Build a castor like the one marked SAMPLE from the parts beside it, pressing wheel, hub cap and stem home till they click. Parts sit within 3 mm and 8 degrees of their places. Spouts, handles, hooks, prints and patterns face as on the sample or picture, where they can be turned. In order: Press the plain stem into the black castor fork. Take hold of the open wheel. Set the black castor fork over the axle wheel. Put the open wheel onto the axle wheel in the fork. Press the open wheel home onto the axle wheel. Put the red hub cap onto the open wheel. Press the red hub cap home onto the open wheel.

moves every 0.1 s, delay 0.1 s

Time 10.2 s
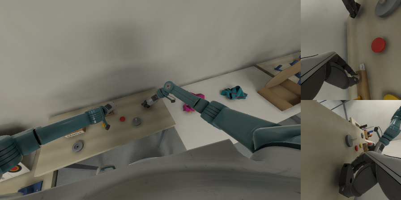C553 R496652357469587539418496443051t515513625i521580626m504578625e567590299 L427651340458587525449500414000t516464625i517444626m506455563e390577260

R513490482474515498500 L502477500500501500500
R513492481472515498500 L507476500500502500500
R513493480471516498500 L519479498500506500500
R514493481471516498500 L531484496500510500500t501488496i501511496m500499499e502493509
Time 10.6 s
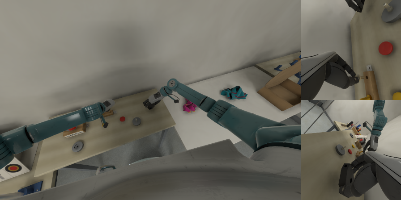C553 R501648349476597511408481466051t515513625i521580626m504578625e573589299 L429642340458587526448500415000t518463625i517444625m506455563e387573260

R515495483472517497500 L546491493500515500500t501492498i500507498e508497513
R514498485472517497500 L556494492500518500500e515501516
R513502487473518497500 L562496491500520499500e520504518
R513504490473519496500 L563497491500520500500t500492497e523503520
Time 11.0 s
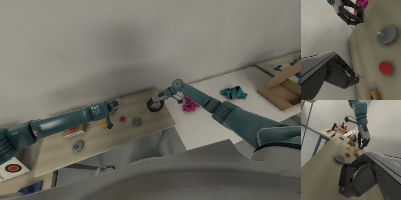C553 R507645340478594476403477499051t515513625i521580626m504578625e578589298 L447637338464587534431500427000t518463625i516443626m506454562e391572265

R513505491473519495500 L564497491500520500500e526502522
R513506492474519495500 L563497491500520500500e528500523
R513507491474518495500 L563497491499521499500
R514507491474518495500 L563497491500521499500
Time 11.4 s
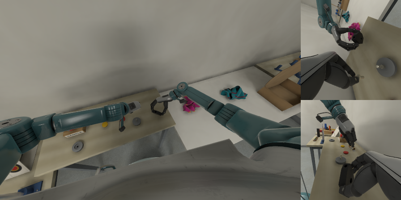C553 R512647334473581447406490533051t515513625i521580626m504578625e580590295 L475636334475587543413500451000t518463624i516443626m506454562e401573274

R513508491476517496500 L562497492500520500500t499492497i502510496
R511510492480515496500 L559498491500519500500t499493498i502509497
R508512494485511497500 L550499493500516499500t499492498i502510497
R505512497491507498500 L539502494500513499500t499489497i501511497
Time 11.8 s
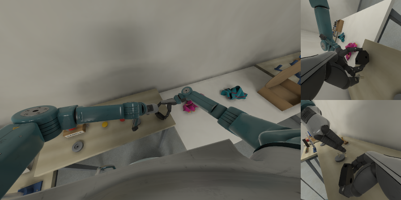C553 R517650330462561430417511555051t515513625i521580626m504578625e583592292 L501634331489587548402500478000t517464624i516444626m506454562e417571283

R501509498496503499500 L524503497500508500500t500487496i502512496
R500506499499501500500t500518498 L512503499500504500500t500492497i501508497
R500503500 L504502500
hold
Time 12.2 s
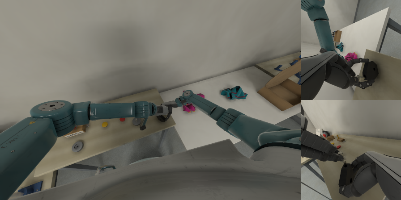C553 R518653329458555428421517559051t515513625i521580626m504578625e582593291 L513636329496587549400500491000t517463625i517444626m506454562e426570286

hold
hold
L500500500500500498500
L500501499499500496500
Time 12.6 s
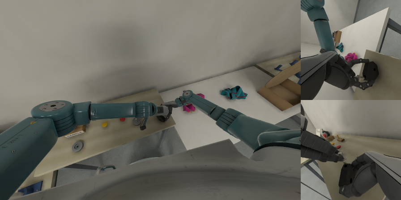C553 R518653329458555428421517559051t515512625i521580626m504578625e581593292 L514636329496587549400501492000t517464624i516444626m506454562e426570286

L500502499499500496500
L500503500
L500503500
L500503500
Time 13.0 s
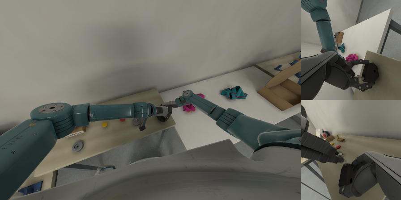C553 R518653329458555428421517559051t515512625i521579626m504578625e581593292 L514637329500588548400505491000t517464624i516444626m506454562e425572285

L500503500
L500503500
L500503500
L500504500
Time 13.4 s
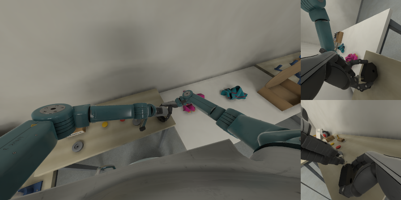C553 R518653329458555428421517559051t515512625i521579626m504578625e581593292 L514638329500588548400505491000t517464624i516444626m506454562e425573285

L500504500
L500504500
L500504500
hold
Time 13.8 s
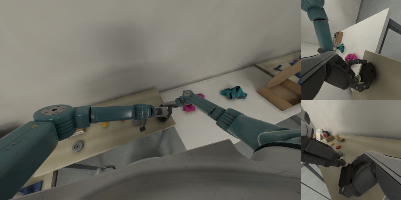C553 R518653329458555428421517559051t515512625i521579626m504578625e581593292 L514640329500588548400505492000t517464624i516444626m506454562e425574284

hold
Lt499492498
hold
L500501501497501499500e502492505
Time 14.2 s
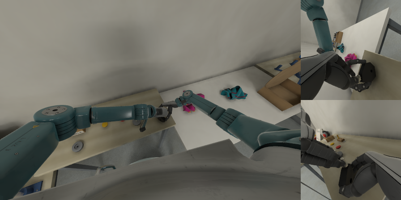C553 R518653329458555428421517559051t515512625i521579626m504578625e581593292 L514640329500588548400505492000t516464624i516444626m506454562e425574284

L500502502492501499500e505483510
L500502502489501499500
L500502502488501499500
L499503502488500499500
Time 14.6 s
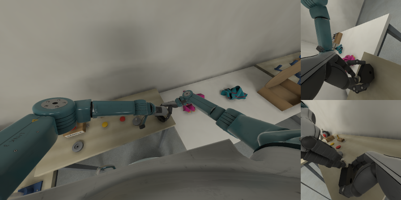C553 R518654329458555428421517559051t515512625i521579626m504578625e581593292 L514641329502593538400505492000t515464625i516444625m506454562e427569287

L499504503488500500500t501490497i501508497e513485508
L500505503490500500500t502488496i501510496e510497503
L500507501t503487496i502511496e505506499
L500509499t503485495i502512495e501511496
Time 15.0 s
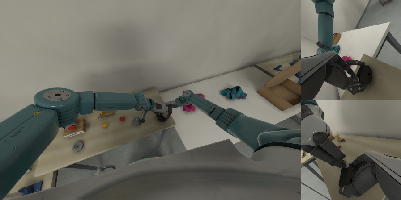C553 R518653329458555428421517559051t515512625i521580626m504578625e581593292 L514642330503597524400505492000t515463624i516445625m506454562e432562291

L499509500t502485495i502513495e500512495
L499510500t501490497i502508497m500501501
L499512500t500495498i500503499m500501502
L498514500t500496499m500501504
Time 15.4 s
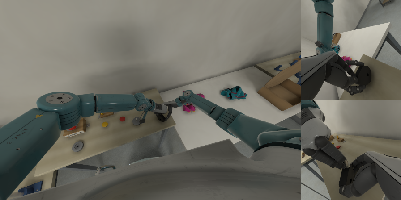C553 R519653330458556428422517560051t515513625i520580625m504578625e581593292 L515643330503597524401505492000t516461624i517449624m506455563e432565290

L498516500m500501504
L497518499
L496520499
L496523499t500492498i500502500m500500501e503519492
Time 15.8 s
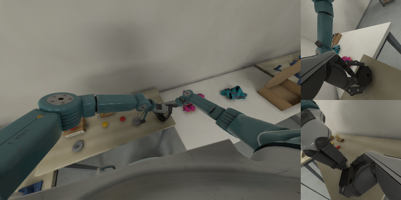C553 R519653330458556428422517560051t515513625i520580625m504578626e581593293 L515643330504597524401506492000t515463624i517450623m506456567e432566290

R500501502500500500500 L500501501500500500500t501491497i501503499e500500500
L500501502e500499500
L503502504t501489497i501506498m500500499e502504498
Lt500493498i500504499
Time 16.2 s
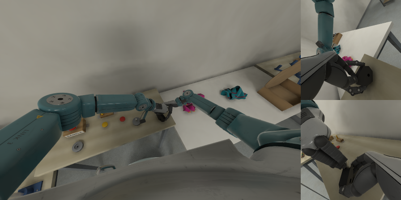C553 R519653330457555428422517560051t515512625i521580625m504578626e581592292 L515643331504597524401507491000t515460623i518450624m506456568e432566289

Lt501496499i500501500
Li500502499m500500501
Lt501498499i500501499
L500503500t500511502i498488502m500500502
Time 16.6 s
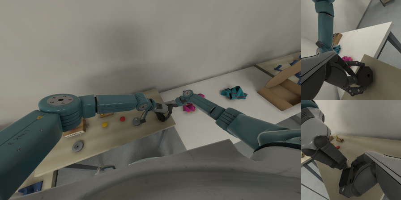C553 R519653330457555429422517560051t515512625i521580625m504578626e581592292 L516643331504597524401506491000t515460624i517449624m506456567e432566289

L500502500t500531502i498467503m500499504
Lt500540501i497458501m500499504
Lt500537498i500468499
R501499500 Lt500519498m500501503
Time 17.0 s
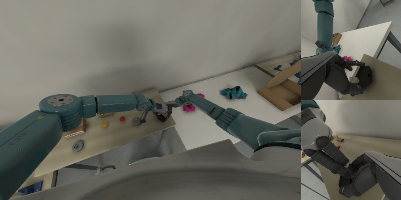C553 R518654330458555428422517560051t515512625i521580626m504578625e581593292 L515643330504597524401506491042t515492626i514413627m506455571e432567289

Lt500506499m500501503
L500498499
L500496500t500499500i500499499
L500492500
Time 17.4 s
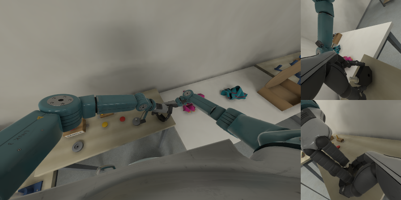C553 R519653330458556429422517560051t514512625i521580626m504578626e581592292 L516643330504597524401506491057t515503624i515405626m506456574e432567289

L498489499
L492488497502501501500
L482489494504503503500
R499500499503500498500 L469493489506505505500
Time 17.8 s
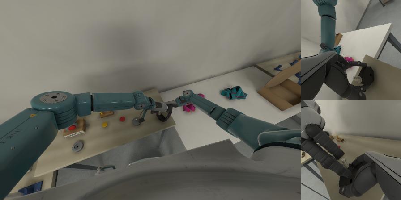C553 R519653330458556429422517560051t515512625i521580626m504578626e581592292 L513638330503596526400506493057t515502624i515404625m506456574e429564290

R498500498506500496500 L456499485508506507500
R498500496508500495500 L446503481510507508500
R499500496509500495500 L441505479511508509500
R499500496508500496500 L438505478512509510500
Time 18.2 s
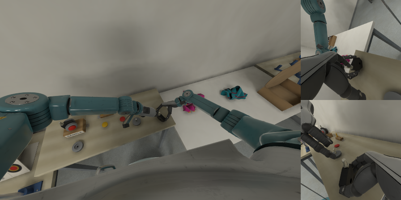C553 R518653329461564434423516561051t515512625i521580626m504578625e585592290 L493637323497592539400496502057t515502624i515404625m506456574e413561286

R498501497506500497500 L438505478512509510500
R499501498503500498500 L438506479511509510500
L439506479511508510500
L441505480511505509500
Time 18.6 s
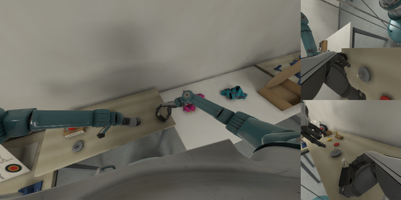C553 R518653329463570439423515563051t515512625i521580626m504578625e589592287 L466639315490583555403480513057t515502624i515404625m506456574e392559274

L445505479509501507500
L452504481507493503500e472503454
L459504482505484500500e478509452
L466502483503476496500
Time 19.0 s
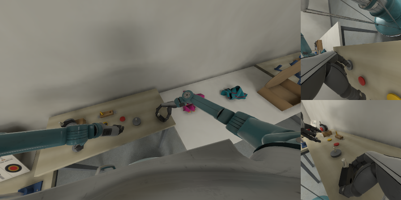C553 R518653329463570439423515563051t515512625i521580626m504578625e589592287 L444641307482574565404472506057t515503624i515404625m506456574e376558255

L470501484501471493500
L471501485501469492500
L471502485501468492500
L471501485501468492500
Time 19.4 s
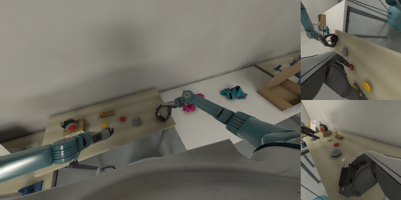C553 R518653329463570439423514563051t515512625i521580626m504578625e589592287 L430641299464576554408481465057t515503624i515404625m506456574e371564236

L471501485501468492500
Rt501519497m500495499 L471501485501469492500
L471501485501469492500e498497486
L471501486501468492500e497496489
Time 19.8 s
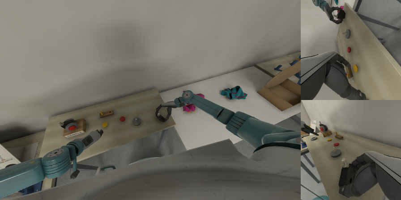C553 R518653329463570439423514563051t515513625i521580626m504578625e589592287 L417642292452580535432491427057t515503624i515404625m506456574e370565224

L470502486501469492500e498496490
L469505487501471492500
L470510489501474493500
L473517492501480495500
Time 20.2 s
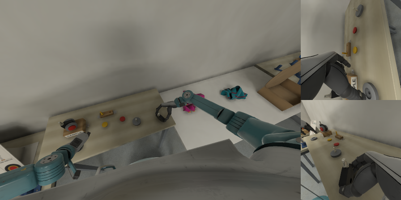C553 R518653329463570439423514563051t515513624i521580626m504578625e589592287 L404643286451586514470499405057t515502624i515404625m506456574e369562220

L478520496500488497500
L485518499500494499500
L491514500
L496507500500500500500
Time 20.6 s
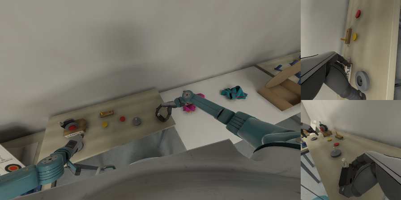C553 R518653329463570439423514563051t515513624i521580626m504578625e590592287 L395651284452588507486500401057t515502624i515404625m506456574e369564218

L500502500
hold
hold
R501503500498500501500 L499503500t500495500i500506500
R501503501497500502500 L497506500t500494500i500507500
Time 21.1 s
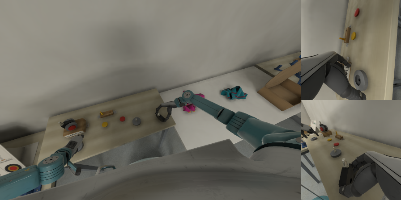C553 R518653329463570439423514563051t515513624i521580626m504578625e589592287 L395652284453588507486500401057t515502624i515404625m506456574e370564219

R502504502495500503500 L495509500i500507500
R502504502494500504500 L495510501t500495500i500507500
R501504501494500504500 L496510501t500495500i500507500
R501504501495500503500 L497507500t500495500i500506500
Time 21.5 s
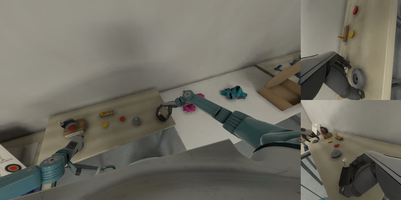C553 R518653329460564435423515562051t515513624i521580626m504578625e586592289 L393655284453588507486500401047t515496624i515413625m506456574e370566219

R501503500497500502500t499518497m501494499 L498504500t500495500i500506500
Lt500496500i500506500
Lt500496500i500505500
Lt500496500i500505500
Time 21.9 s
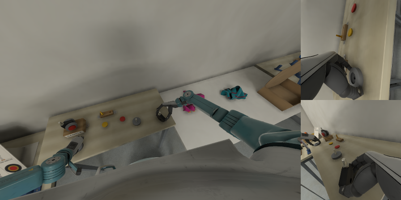C553 R518654330458560432422515561051t515513624i521580626m504578625e584593290 L392657284453588507485500401037t515490624i515421625m506456574e371566219

R500502500 Lt500495500m500500499
Lt501488499i501511499m500500497
Lt501482498i502516497
Lm500500497
Lt501482498i502518497m500500497
Lm500500497
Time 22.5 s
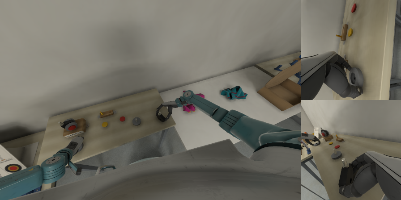C553 R518654330458560432422515561051t515512624i521580626m505578625e584593290 L392657284453588507485500401034t515489624i515423625m506456570e371566219

Rt500514498i500492499m500496499 Lt501481498m500500497
Rt500505500i500497500m500499500
R500501500t500499500i500501500m500501500 Lm500500497
Rt500499500m500501500
Rt500499500i500502500m500502500 Lm500500497
Rt500498500i500503500m500503500
Rt499495500i500506500m500507500 Lm500499498
R501498500501499499500t499490500i500510500m500512500
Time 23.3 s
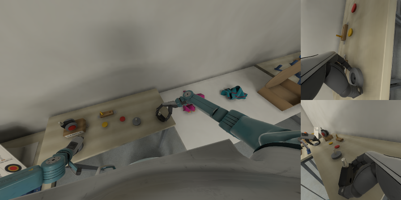C553 R518654330458560432422515561057t516510624i522582626m504581626e584593290 L392657284453588507485500401034t515488624i515423625m506456565e371566219

R501496501504499498500t500490500i500510500m500512500
R501492503509499495500t500494500
R501488502513498491500
R500486500518497487500
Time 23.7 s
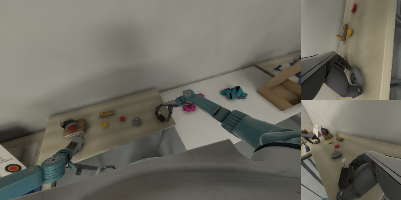C553 R519652330461566435422514561078t515500624i522593626m504593626e587592289 L392657284453588507485500401034t515488624i515423625m506455564e371566219

R497487498522496484500
R494489495525496482500
R492492493525495481500
R492495490525495481500
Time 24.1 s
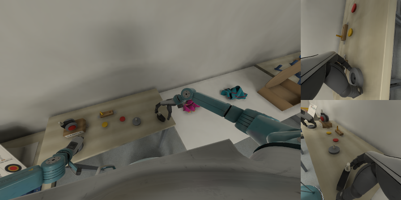C553 R519648330482589458422513561080t515499624i522594626m504594626e597586288 L392657284453588507485500401034t515488624i515423625m506455564e370566219

R492497490526496480500
R492500490526496480500
R491501491526496480500
R492503491526496480500
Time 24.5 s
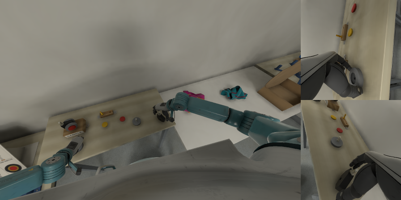C553 R516647327512599494422513561080t515499624i522594626m504594626e596588287 L392657284452588507485500401034t515488624i515423625m506455564e370566219

R493505491526496480500
R494507492526496480500
R496509493525496481500
R498510496524496482500
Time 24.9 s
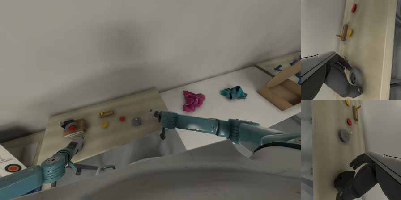C553 R514649325539587531422513561080t515499624i522594626m504594626e586596283 L392657284453588507485500401034t515488624i515423625m506455564e370566219

R500511498522496483500
R502511501516497487500
R504511504511498492500
R505508505506499496500
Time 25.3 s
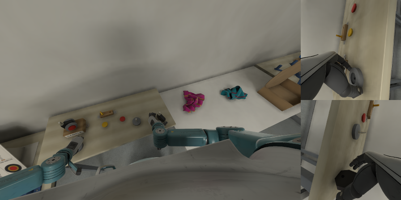C553 R515653325555562556422513561080t515499624i522594626m504594626e578602279 L392657284453588507485500401034t515488624i515423625m506455564e371566219

R505506504
R503503503
hold
hold
